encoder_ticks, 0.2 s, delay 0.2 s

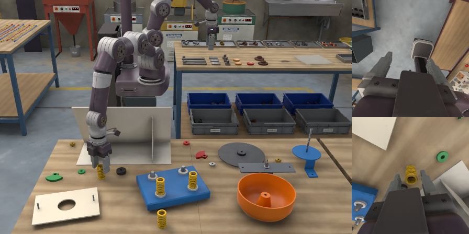R joints 120 53 20 88 0 20 9, -146 -547 55, 0 0 -100, -79 62 0, 54. L joints 18 18 -2 114 0 50 -18, 398 300 334, 0 0 -100, 0 -100 0, 94. Torso joints 839. Base. Camera 96 -1803 914, 5 89 -45, 100 -4 2
3411,2648,2275,3044,2044,2273,2146,54,2257,2256,2029,3341,2048,2614,1839,94,839,0,0,2048

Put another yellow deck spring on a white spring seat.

3412,2656,2277,3038,2044,2267,2146,54,2257,2256,2029,3342,2048,2614,1839,94,839,0,0,2048
